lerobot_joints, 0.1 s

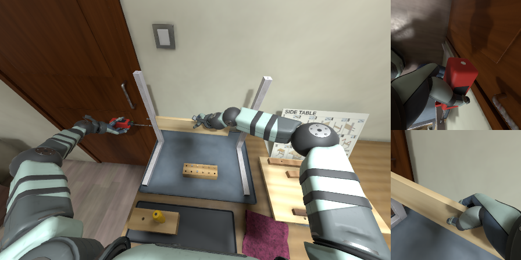R joints 99 16 72 82 34 14 -13, 617 60 198, 1 56 -83, 100 -2 0, 9, tips 11 30 104, 20 51 107, 2 52 108, -10 52 103. L joints 90 55 38 42 -20 -45 113, 647 486 151, 87 -49 -3, 8 7 99, 35, tips 10 -10 106, 22 -55 107, 3 -61 105, -11 -61 102. Torso joints 708. Base. Head 6 48. Camera 135 10 700, 66 6 -74, 10 -100 0
{"right_j1.pos": 99.1, "right_j2.pos": 16.3, "right_j3.pos": 72.2, "right_j4.pos": 81.8, "right_j5.pos": 33.9, "right_j6.pos": 14.4, "right_j7.pos": -13.0, "right_grip.pos": 11, "right_thumb_x.pos": 11.1, "right_thumb_y.pos": 29.9, "right_thumb_z.pos": 104.2, "right_index_x.pos": 19.7, "right_index_y.pos": 51.3, "right_index_z.pos": 106.8, "right_middle_x.pos": 1.7, "right_middle_y.pos": 51.8, "right_middle_z.pos": 107.6, "right_ring_x.pos": -9.8, "right_ring_y.pos": 52.1, "right_ring_z.pos": 103.2, "left_j1.pos": 90.2, "left_j2.pos": 55.0, "left_j3.pos": 37.5, "left_j4.pos": 41.8, "left_j5.pos": -19.9, "left_j6.pos": -45.3, "left_j7.pos": 113.0, "left_grip.pos": 43, "left_thumb_x.pos": 9.7, "left_thumb_y.pos": -10.2, "left_thumb_z.pos": 105.7, "left_index_x.pos": 22.0, "left_index_y.pos": -54.7, "left_index_z.pos": 107.4, "left_middle_x.pos": 3.3, "left_middle_y.pos": -60.5, "left_middle_z.pos": 104.6, "left_ring_x.pos": -11.2, "left_ring_y.pos": -61.0, "left_ring_z.pos": 101.9, "t1.pos": 708.3, "forward.pos": 0.0, "left.pos": 0.0, "turn_left.pos": 0.0, "pan.pos": 5.5, "tilt.pos": 47.8}

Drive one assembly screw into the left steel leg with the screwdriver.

{"right_j1.pos": 99.2, "right_j2.pos": 16.5, "right_j3.pos": 72.3, "right_j4.pos": 82.1, "right_j5.pos": 33.8, "right_j6.pos": 14.5, "right_j7.pos": -12.9, "right_grip.pos": 0, "right_thumb_x.pos": 19.7, "right_thumb_y.pos": 76.8, "right_thumb_z.pos": 65.3, "right_index_x.pos": 14.2, "right_index_y.pos": 18.9, "right_index_z.pos": 88.2, "right_middle_x.pos": 3.7, "right_middle_y.pos": 36.4, "right_middle_z.pos": 100.5, "right_ring_x.pos": -9.2, "right_ring_y.pos": 45.2, "right_ring_z.pos": 100.9, "left_j1.pos": 89.6, "left_j2.pos": 54.7, "left_j3.pos": 38.1, "left_j4.pos": 41.1, "left_j5.pos": -20.0, "left_j6.pos": -45.6, "left_j7.pos": 113.3, "left_grip.pos": 25, "left_thumb_x.pos": 10.7, "left_thumb_y.pos": -28.7, "left_thumb_z.pos": 103.7, "left_index_x.pos": 19.1, "left_index_y.pos": -41.3, "left_index_z.pos": 103.6, "left_middle_x.pos": 3.4, "left_middle_y.pos": -56.1, "left_middle_z.pos": 103.1, "left_ring_x.pos": -10.7, "left_ring_y.pos": -53.7, "left_ring_z.pos": 100.4, "t1.pos": 708.5, "forward.pos": -0.2, "left.pos": -0.1, "turn_left.pos": 0.0, "pan.pos": 5.5, "tilt.pos": 47.8}
